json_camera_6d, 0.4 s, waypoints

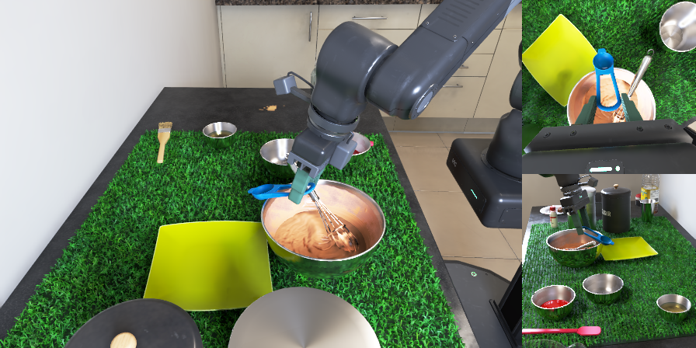R 71 21 614, -20 71 67, 56 -48 68, 44. Camera 509, -2 -82 -57
{"arm": {"position": [0.071, 0.021, 0.614], "rotation": [-0.804, -0.512, 0.303, 0.560, -0.480, 0.675], "gripper": 0.044}}

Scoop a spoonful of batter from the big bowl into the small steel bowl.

{"arm": {"position": [0.072, 0.023, 0.614], "rotation": [-0.804, -0.512, 0.302, 0.559, -0.480, 0.676], "gripper": 0.042}}
